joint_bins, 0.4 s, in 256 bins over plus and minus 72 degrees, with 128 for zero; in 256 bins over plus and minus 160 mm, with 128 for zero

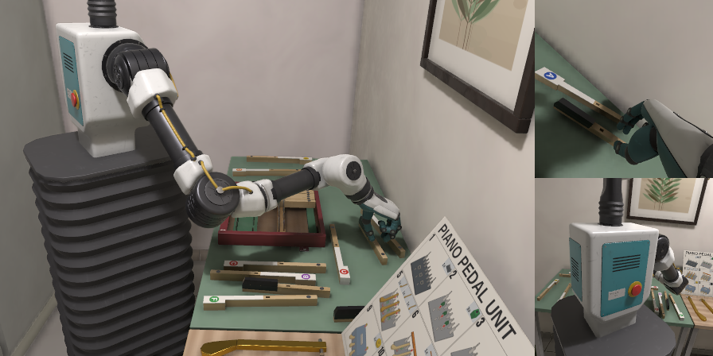R joints 4 47 92 26 -60 35, 467 -538 48, 4 -2 -100, 88 -47 4, 18, tips 15 31 124, 24 63 125, 7 63 125, -10 40 66, -21 39 60. Torso joints 354. Base. Camera -349 -1190 665, 53 74 -42, 82 -57 2

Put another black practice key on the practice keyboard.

129 123 122 125 133 125 51 128 128 128 128 128 128 128 128 128 128 128 128 128 128 128 128 128 128 128
